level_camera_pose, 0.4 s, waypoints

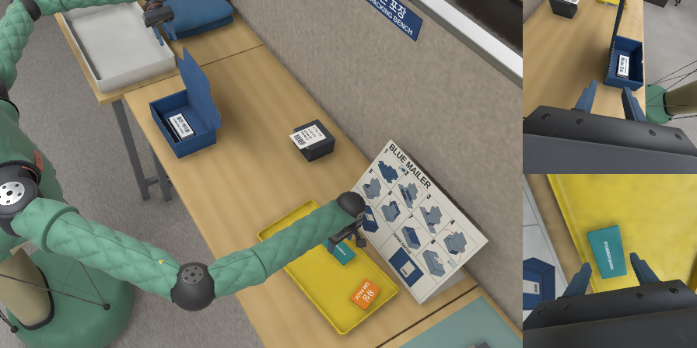R 265 1374 776, -1 100 0, -78 -1 -62, 70. L -345 1184 1553, 38 62 -69, -87 -2 -50, 44. Base. Camera 1421, 1 79 61, 100 -1 0
R566843444499600500422499438070 L414796638538562431413498450044 B500500500

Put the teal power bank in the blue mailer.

R566851444499600500422499438070
